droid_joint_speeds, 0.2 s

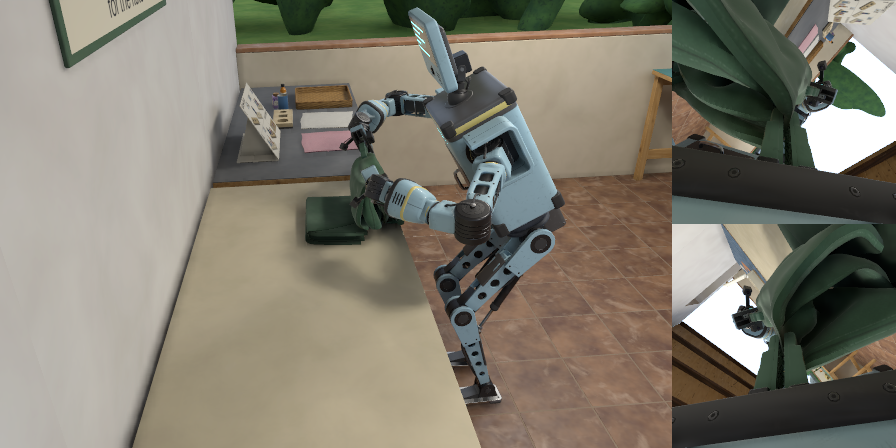R joints 104 62 -81 121 142 -36 49, 429 -87 1004, -1 96 -29, -40 -27 -87, 4. L joints 90 68 -64 120 142 -46 48, 427 138 1004, -1 -96 -29, 41 -27 87, 4. Torso joints 378. Base. Camera 619 1917 1764, -3 -89 -46, -100 5 -3

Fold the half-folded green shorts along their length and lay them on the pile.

[-0.02, -0.09, -0.01, -0.17, 0.03, -0.08, 0.04, 1.00, 0.01, -0.09, -0.03, -0.15, -0.02, -0.06, 0.09, 1.00, 0.001, 0.000, 0.000, 0.00]
